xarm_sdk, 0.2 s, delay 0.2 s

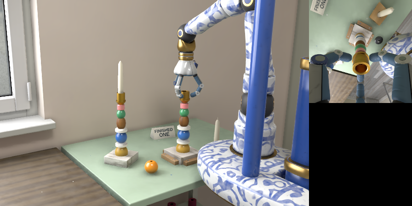R 381 50 262, -3 2 -100, -100 9 3, 45, tips 0 -30 133, 26 15 133, -26 15 132. Base. Camera -719 966 613, 79 -55 -26, -57 -82 1
arm.set_servo_cartesian([381.0, 49.8, 261.7, 178.1, 1.2, -95.0])
arm.set_gripper_position(267)
arm.move_thumb(0.0, -30.2, 132.7)
arm.move_index(26.2, 15.0, 132.8)
arm.move_middle(-26.4, 15.3, 132.3)
base.move(0.0, 0.0, 0.0)

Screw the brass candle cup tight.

arm.set_servo_cartesian([380.7, 49.9, 261.2, 178.1, 1.2, -95.2])
arm.set_gripper_position(199)
arm.move_thumb(0.0, -24.2, 132.8)
arm.move_index(20.5, 11.6, 132.8)
arm.move_middle(-22.4, 13.3, 132.3)
base.move(-0.1, -0.1, 0.0)
